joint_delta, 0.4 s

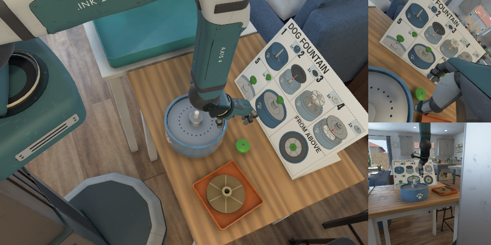R joints 29 70 112 -39 0, 481 -214 144, 0 0 -100, 88 -48 0, 64, tips 15 7 124, 22 86 125, 4 86 125. Torso joints 942. Base. Camera 55 -404 921, 36 32 -88, 71 -70 3

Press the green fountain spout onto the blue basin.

R539619330548500501t500500500i500501500m500500500
